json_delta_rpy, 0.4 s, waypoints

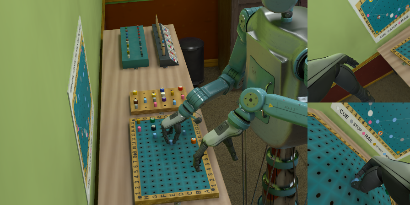R 413 -191 44, 6 -2 -100, 96 -26 6, 4, tips 15 32 125, 16 57 126, 6 45 63. L 416 344 328, 0 0 -100, -100 0 0, 96, tips 15 12 123, 21 -106 124, 4 -106 125. Base. Camera 815 1382 1189, -18 -84 -51, -97 25 -6

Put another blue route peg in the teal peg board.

{"right": {"position": {"x": 0.0, "y": 0.0, "z": 0.5}, "grip": 0.07, "thumb": {"thumb_x": -0.1, "thumb_y": -2.3, "thumb_z": 0.1}, "index": {"index_x": 0.0, "index_y": 1.3, "index_z": 0.1}, "middle": {"middle_x": 0.0, "middle_y": -0.1, "middle_z": -0.2}}, "left": {"position": {"x": -0.1, "y": 0.0, "z": 0.0}}, "base": {"forward": -0.1, "left": -0.1, "turn_left": 0.0}}
